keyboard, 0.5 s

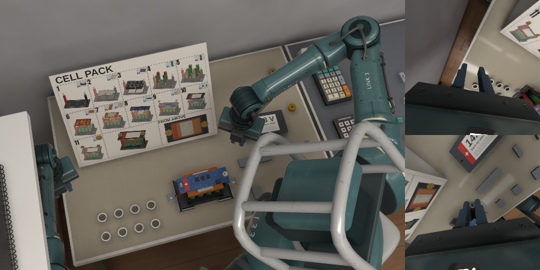R 118 1222 584, 0 100 0, 94 0 -35, 13. L -346 1226 438, 0 100 -1, 86 0 50, 26. Base. Camera 2144, 1 90 44, 100 -2 0

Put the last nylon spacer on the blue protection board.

R> a86 r16 s69 q20 x3
